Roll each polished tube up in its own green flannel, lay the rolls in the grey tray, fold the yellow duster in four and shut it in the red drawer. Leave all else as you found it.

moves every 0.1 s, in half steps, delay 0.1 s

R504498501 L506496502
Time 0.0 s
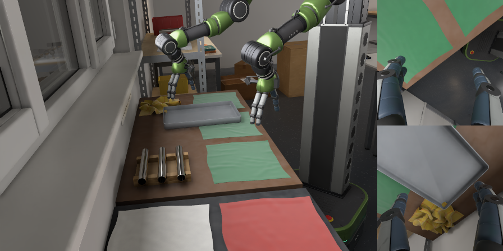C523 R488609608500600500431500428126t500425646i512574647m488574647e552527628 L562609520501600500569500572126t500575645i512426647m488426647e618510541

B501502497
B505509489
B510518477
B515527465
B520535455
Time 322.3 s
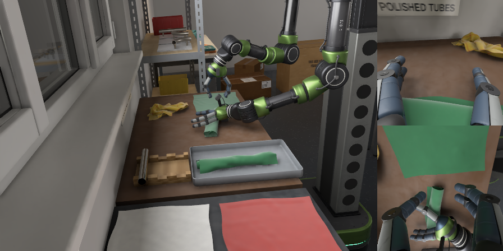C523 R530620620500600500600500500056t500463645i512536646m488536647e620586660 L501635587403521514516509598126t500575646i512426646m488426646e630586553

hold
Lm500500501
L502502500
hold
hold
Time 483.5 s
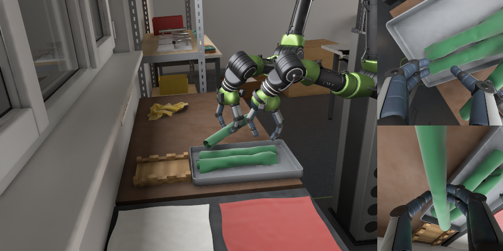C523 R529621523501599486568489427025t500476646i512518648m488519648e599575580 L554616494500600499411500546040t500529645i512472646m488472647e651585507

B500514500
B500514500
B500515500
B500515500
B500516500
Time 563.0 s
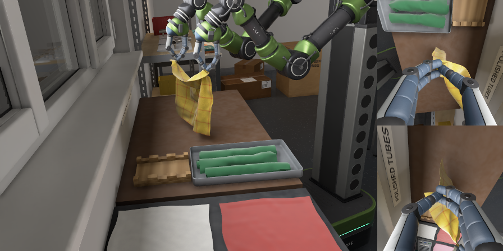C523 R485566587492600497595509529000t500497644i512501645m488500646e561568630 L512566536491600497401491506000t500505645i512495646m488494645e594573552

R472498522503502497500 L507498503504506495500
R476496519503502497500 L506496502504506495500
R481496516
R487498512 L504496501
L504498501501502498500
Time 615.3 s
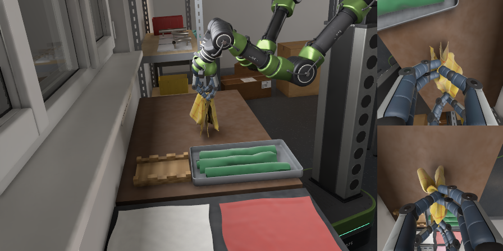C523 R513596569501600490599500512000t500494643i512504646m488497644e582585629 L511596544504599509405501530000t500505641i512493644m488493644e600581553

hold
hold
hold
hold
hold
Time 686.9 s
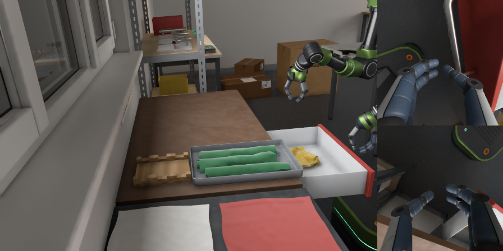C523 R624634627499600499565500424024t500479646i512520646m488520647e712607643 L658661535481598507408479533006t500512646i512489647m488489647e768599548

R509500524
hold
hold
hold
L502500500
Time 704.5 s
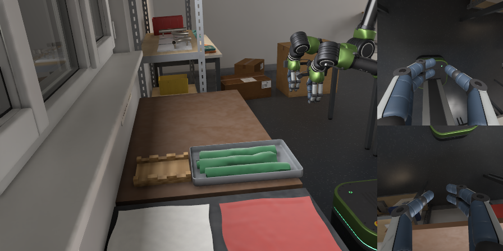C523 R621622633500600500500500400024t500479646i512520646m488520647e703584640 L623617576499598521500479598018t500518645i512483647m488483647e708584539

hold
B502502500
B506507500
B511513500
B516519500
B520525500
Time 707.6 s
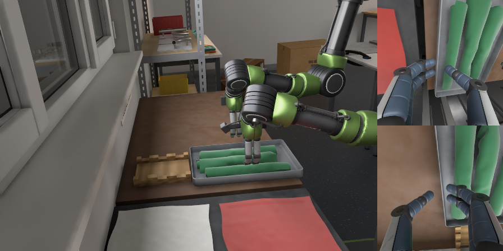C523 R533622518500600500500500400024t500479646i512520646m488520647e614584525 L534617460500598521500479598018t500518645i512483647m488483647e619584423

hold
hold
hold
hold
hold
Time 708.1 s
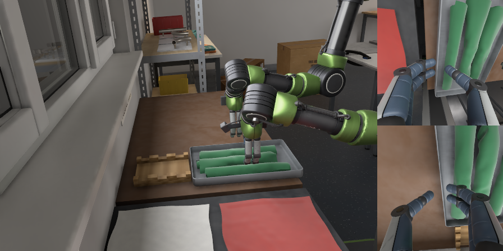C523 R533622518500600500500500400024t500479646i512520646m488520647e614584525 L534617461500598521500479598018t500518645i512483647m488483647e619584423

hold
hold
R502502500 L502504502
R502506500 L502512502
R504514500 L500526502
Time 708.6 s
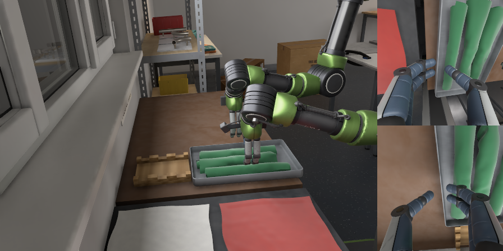C523 R533623518500600500500500400024t500479646i512520646m488520647e614584525 L534618461500598521500479598018t500518645i512483647m488483647e619584423

R504522500 L500538502500498500500
R506530500 L500548502
R506534500500498500500 L502554502
R506534500 L502552502
R504534500 L502548502500498502500
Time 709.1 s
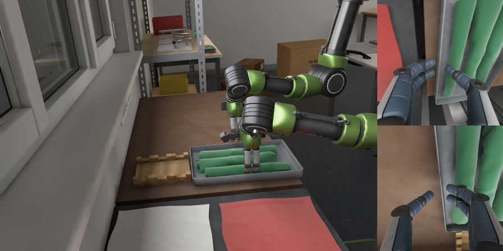C523 R533628518500600500500500400024t500479646i512520646m488520647e615584525 L534627461500598521500479598018t500518645i512483647m488483647e620584423

R502530500 L502540502
R504530500 L502534502
R502526500 L502528500
R502522500 L502522500
R502516500 L502518500
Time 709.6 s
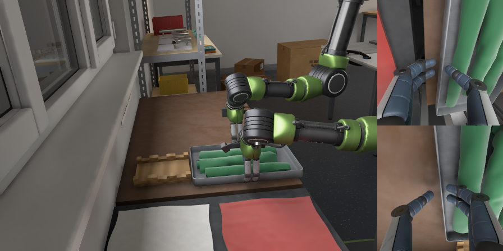C523 R534634518500600500501500400024t500479646i512520646m488520647e616584525 L534634461499598521499479598018t500518645i512483647m488483647e621585423

R502512500 L502512500
hold
hold
hold
hold
Rt500504500i500497500m500496500 L502500502t500496500i500505500m500504500
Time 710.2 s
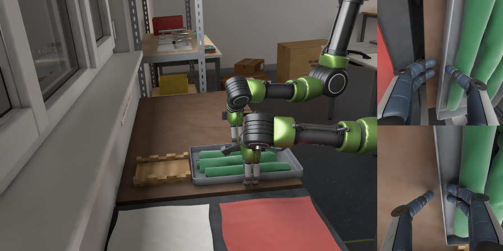C523 R534636518500600500501500400024t500479646i512520646m488520647e616584525 L534635462499598521499479598018t500518645i512483647m488483647e621585423

R502498498t500505500i500496500m500495500 Lt500495500m500505500
Rt500505500i500496500m500495500 L500500504t500495500i500505500m500505500
R502498496t500505500i500496500m500495500 L500500504t500495500i500506500m500505500
Rt500505500i500496500m500495500 Lt500501500i500505500m500505500
R500498496t500505500i500496500m500495500 L502502502t500501500i500506500m500505500
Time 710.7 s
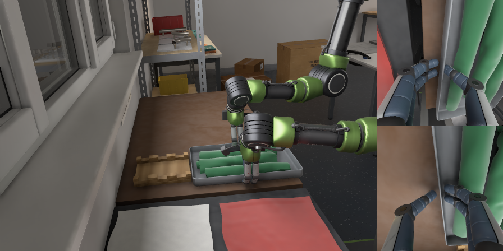C523 R534636518500600500501500400011t500486646i512515646m488513647e616584525 L534635462499598521499479598006t500513646i512490647m488490647e621585423

Rt500505500i500496500m500495500 Li500506500m500505500
Rt500505500i500496500m500495500 L502500502t500498499i500501499m500501499
Rt500505500i500496500m500495500 Lt500491497i500505498m500504498
R502500500t500500499i500496500m500495500 Lt500484493i500510494m500509495
Rt500500499i500496500m500499499 Lt500478489i500516491m500515492
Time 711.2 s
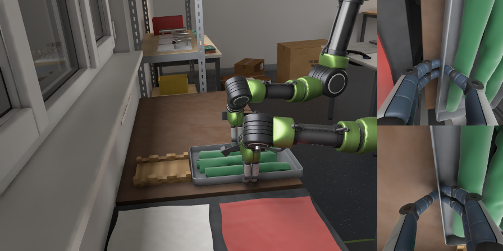C523 R534636517500600500501500400001t500491646i512509646m488508647e616584525 L534636462499598521499479598000t500510645i512494646m488494646e621585423

Ri500495500m500500499 Li500517491m500516492
Ri500501500m500498499
Rt500509496i500495497m500491497
Rt500517492i500489494m500485494
Rt500522488i500483492m500481491
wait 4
L502496500
hold
hold
R502494500 L502492498
R502492500 L502490498
R504486500 L502484500
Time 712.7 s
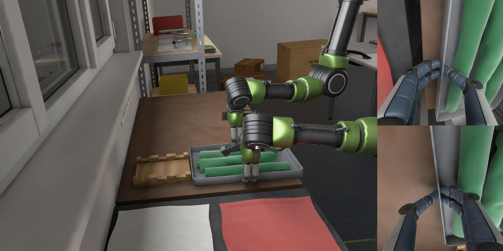C523 R534636517500600500501500400000t500492644i512506646m488506647e616584525 L534636462499598521499479598000t500510644i512495646m488495645e621585423

R504480500 L504480500
R506476500 L506476500
R506474500 L506474500
R506472500 L506468498
R504472500 L504470498
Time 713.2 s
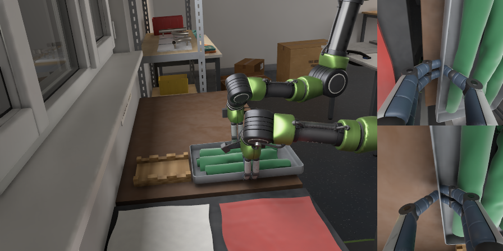C523 R534633517500600500501500400000t500492644i512506646m488506647e617584525 L534632462499598521499479598000t500510644i512495646m488495645e621585423

R504474500 L504474498
R502478500 L502478500
L502484500
hold
hold
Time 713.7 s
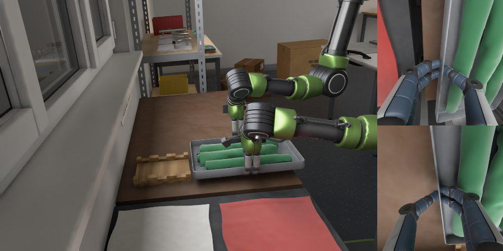C523 R534629517500600500501500400000t500492644i512506646m488506647e616584525 L535629462499598521499479598000t500510644i512495646m488495645e621585423

hold
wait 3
B500499500
hold
B500498500
hold
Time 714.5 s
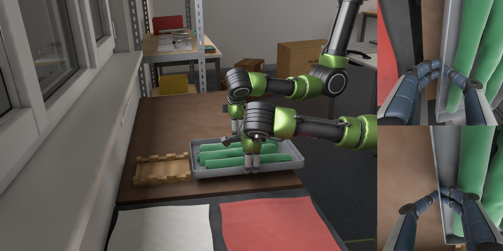C523 R534629518500600500501500400000t500492644i512506646m488506647e616584526 L535628463499598521499479598000t500510644i512495646m488495645e621585424

B500497500
B500497500
B500497500
B500497500
B500496500
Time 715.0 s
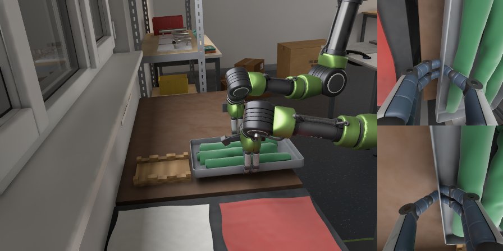C523 R534629519500600500501500400000t500492644i512506646m488506647e616584527 L535628464499598521499479598000t500510644i512495646m488495645e621585425

B500496500
B500496500
B500496500
B500495500
B500495500
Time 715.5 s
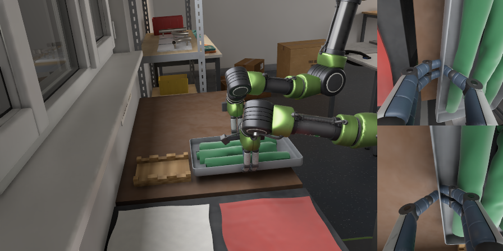C523 R534629521500600500501500400000t500492644i512506646m488506647e616584529 L535629466499598521499479598000t500510644i512495646m488495645e621585427

B500495500
B500495500
B500494500
B500494500
B500494500
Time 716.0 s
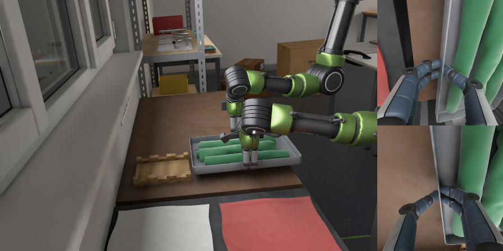C523 R534629524500600500501500400000t500492644i512506646m488506647e616584532 L534629469499598521499479598000t500510644i512495646m488495645e621585430

B500495500
B500495500
B500494500
B500494500
B500494500
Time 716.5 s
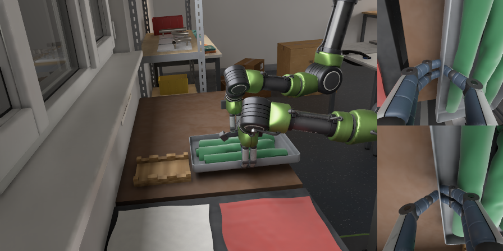C523 R534629527500600500501500400000t500492644i512506646m488506647e616584535 L534629472499598521499479598000t500510644i512495646m488495645e621585433

B500495500
B500495500
B499495500
B499495500
B500495500
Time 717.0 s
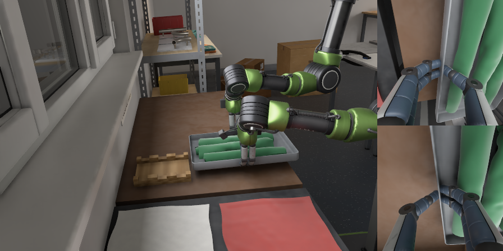C523 R534629530500600500501500400000t500492644i512506646m488506647e616584538 L534629475499598521499479598000t500510644i512495646m488495645e621585436

B500495500
B500496500
B500496500
B500496500
B500497500
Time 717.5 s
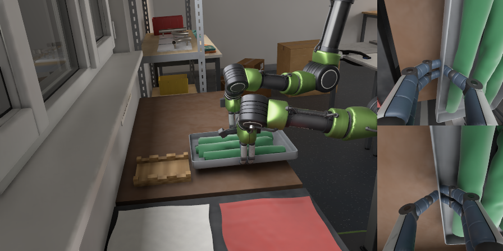C523 R534629532500600500501500400000t500492644i512506646m488506647e616584540 L534629477499598521499479598000t500510644i512495646m488495645e621585438

Rt500519489i500484491m500481490 B500498500
B500497500
hold
B500498500
hold
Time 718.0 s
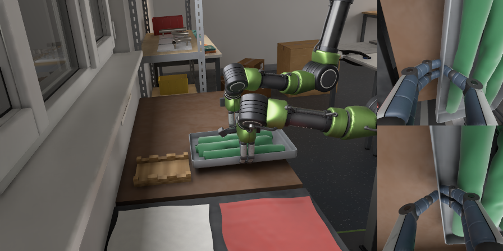C523 R534629533500600500501500400000t500492644i512506645m488506646e616584541 L534629479499598521499479598000t500510644i512495646m488495645e621585439

B500499500
hold
hold
B500499500
hold
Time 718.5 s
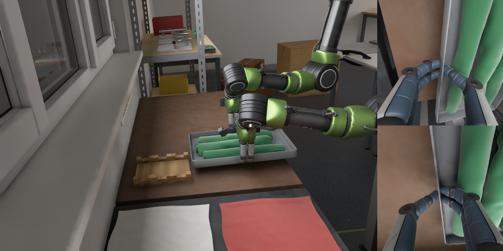C523 R534629534500600500501500400000t500492644i512506645m488506646e616584542 L534629479499598521499479598000t500510644i512495646m488495645e621585440

hold
B500499500
B500498500
B500498500
B500497500
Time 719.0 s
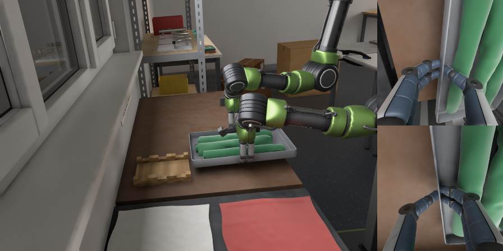C523 R534629535500600500501500400000t500492644i512506645m488506646e616584543 L534629480499598521499479598000t500510644i512495646m488495645e621585440

B500497500
B500497501
B500497500
B500496500
B500496500
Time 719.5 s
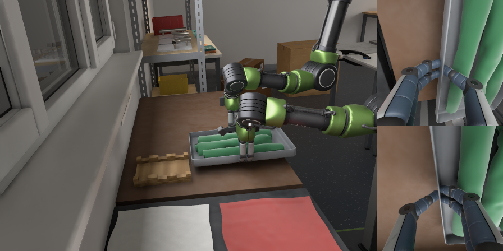C523 R534629536500600500501500400000t500492644i512506645m488506646e616584544 L534629481499598521499479598000t500510644i512495646m488495645e621585442

B500495500
B500495500
B500495500
B500495500
B500495500
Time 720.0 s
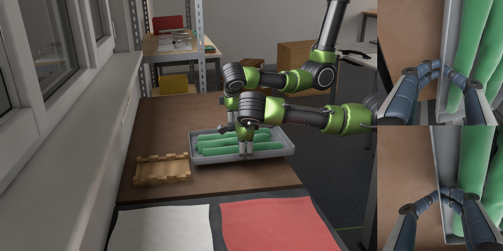C523 R534629539500600500501500400000t500492644i512506645m488506646e616584547 L534629484499598521499479598000t500510644i512495646m488495645e621585445

B500495500
B500495500
B500494500
B500494500
B500494500
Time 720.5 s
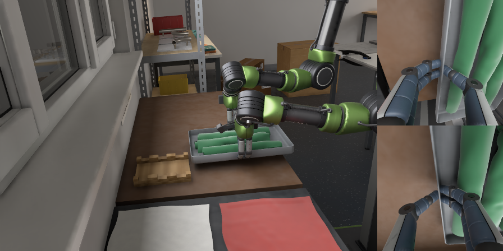C523 R534629541500600500501500400000t500492644i512506645m488506646e616584550 L534629486499598521499479598000t500510644i512495646m488495645e621585448

B500495500
B500495500
B500494500
B500494500
B500495500
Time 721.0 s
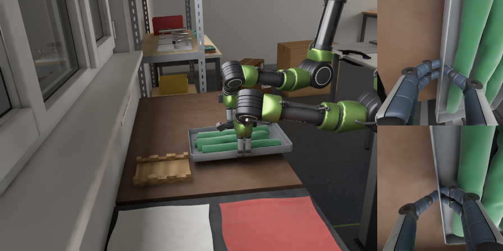C523 R533629544500600500501500400000t500492644i512506645m488506646e615584553 L534629489499598521499479598000t500510644i512495646m488495645e621585451

B500495500
B500495500
B500495500
B500496500
B500496500
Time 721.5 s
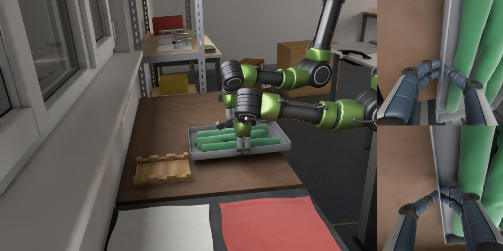C523 R533629547500600500501500400000t500492644i512506645m488506646e615584555 L534629492499598521499479598000t500510644i512495646m488495645e620585453

B500496500
B500496500
B499497500
B499497500
B500497500
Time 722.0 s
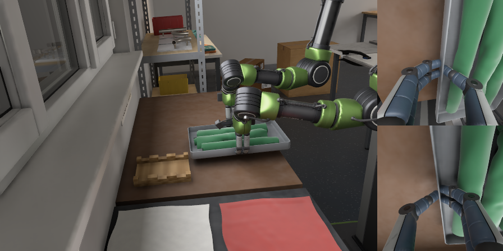C523 R533629549500600500501500400000t500492644i512506645m488506646e616584557 L534629494499598521499479598000t500510644i512495646m488495645e621585455

hold
B500498500
R502496500
hold
hold
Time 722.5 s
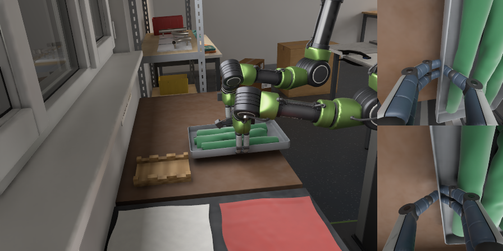C523 R533629550500600500501500400000t500492644i512506645m488506646e615584558 L534629495499598521499479598000t500510644i512495646m488495645e621585456

B500499500
hold
hold
hold
B500499500
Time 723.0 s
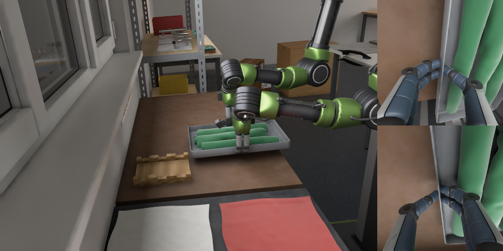C523 R534629550500600500501500400000t500492644i512506645m488506646e615584558 L534629495499598521499479598000t500510644i512495646m488495645e621585456

B500498500
B500497500
Rt500519490m500480489 B500497500
B500497500
B500497500
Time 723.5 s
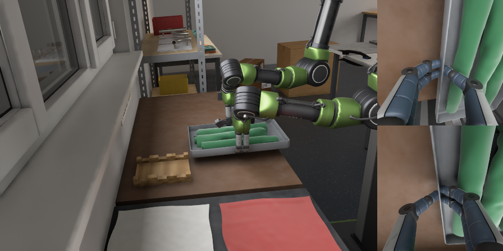C523 R533629551500600500501500400000t500492644i512506645m488506646e615584559 L534628496499598521499479598000t500510644i512495646m488495645e620585457

B500496500
B500496500
B500496500
B500496500
B500495500
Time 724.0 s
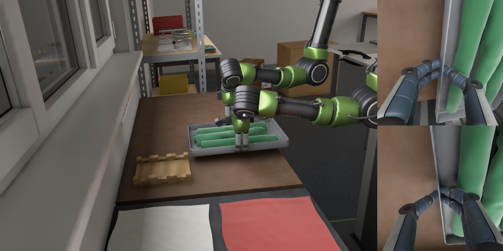C523 R533629553500600500501500400000t500492644i512506645m488506646e615584562 L534629498499598521499479598000t500510644i512495646m488495645e620585459

B500495500
B500495500
B500495500
B500494500
B500494500
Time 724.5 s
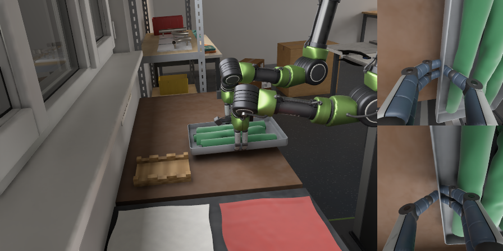C523 R533629556500600500501500400000t500492644i512506645m488506646e615584564 L534629501499598521499479598000t500510644i512495646m488495645e620585462

B500494500
B500495500
B500495501
B500495501
B500494500
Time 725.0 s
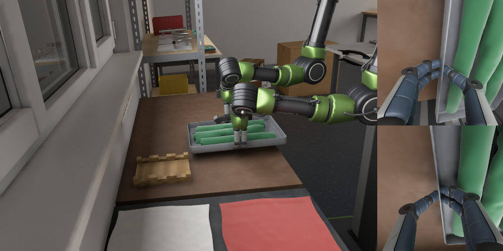C523 R533629559500600500501500400000t500492644i512506645m488506646e615584567 L534629504499598521499479598000t500510644i512495646m488495645e620585465

B500494499
B500494500
B500495500
B500495500
B500495500
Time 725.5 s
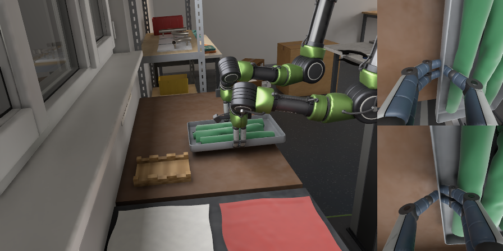C523 R533629562500600500501500400000t500492644i512506645m488506646e615584570 L533629507499598521499479598000t500510644i512495646m488495645e620585468

B500495500
B499496500
B499496500
B500496500
B500496500
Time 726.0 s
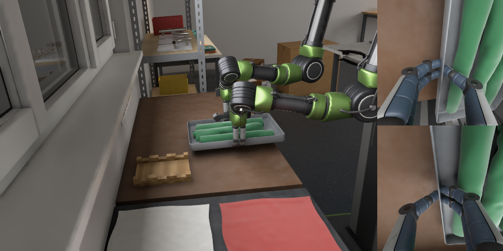C523 R533629564500600500501500400000t500492644i512506645m488506646e615584572 L534628509499598521499479598000t500510644i512495646m488495645e620585470

B500497500
B500497500
hold
B500498500
B500498500
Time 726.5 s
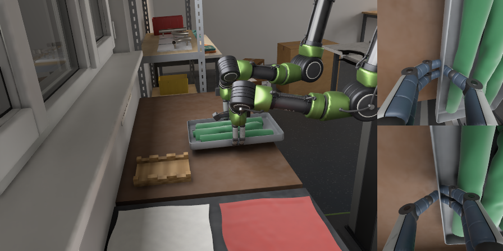C523 R533629566500600500501500400000t500492644i512506645m488506646e615584574 L533629511499598521499479598000t500510644i512495646m488495645e620585472

hold
hold
B500499500
hold
hold
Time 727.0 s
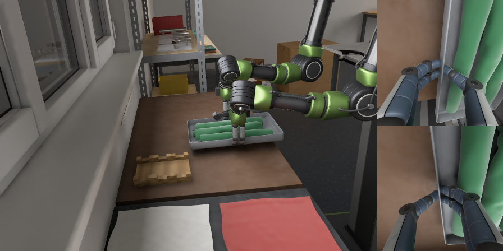C523 R533629566500600500501500400000t500492644i512506645m488506646e615584574 L533629511499598521499479598000t500510644i512495646m488495645e620585472

hold
B500499500
hold
B500498500
B500498500
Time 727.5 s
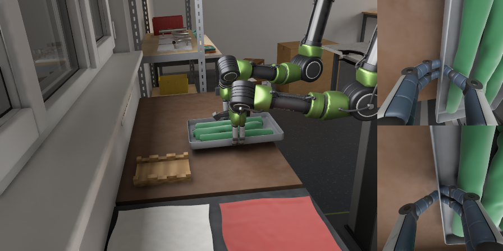C523 R533629567500600500501500400000t500492644i512506645m488506646e615584575 L533629512499598521499479598000t500510644i512495646m488495645e620585473

B500497500
B500497500
B500496500
B500496500
B500496500
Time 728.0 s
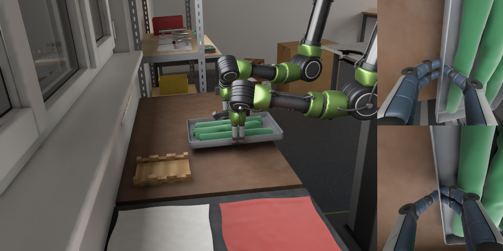C523 R533629568500600500501500400000t500492644i512506645m488506646e615584577 L533629513499598521499479598000t500510644i512495646m488495645e620585475

B500496500
B500496500
B500495500
B500495500
B500495500
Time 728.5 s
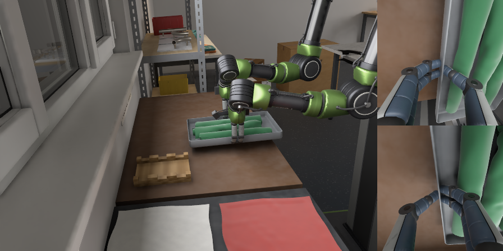C523 R533629571500600500501500400000t500492644i512506645m488506646e615584579 L533629516499598521499479598000t500510644i512495646m488495645e620585477

B500495500
B500495500
B500495500
B500494500
B500494500
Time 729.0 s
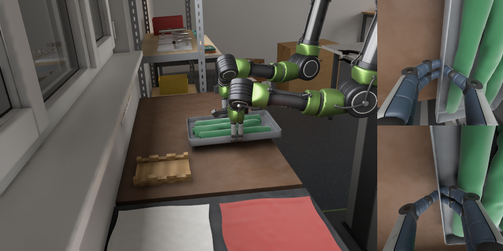C523 R533629573500600500501500400000t500492644i512506645m488506646e615584582 L533629518499598521499479598000t500510644i512495646m488495645e620585480

B500494500
B500495500
B500494500
B500494500
B500495500
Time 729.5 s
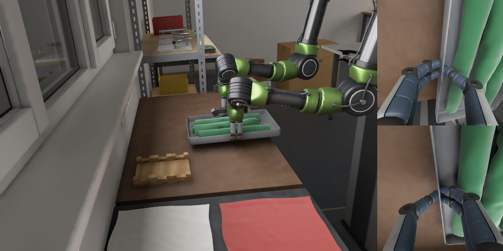C523 R533629576500600500501500400000t500492644i512506645m488506646e615584585 L533629521499598521499479598000t500510644i512495646m488495645e620585483

Li500517491m500514493 B500495500
B500495500
B499495501
B499495500
B500495500
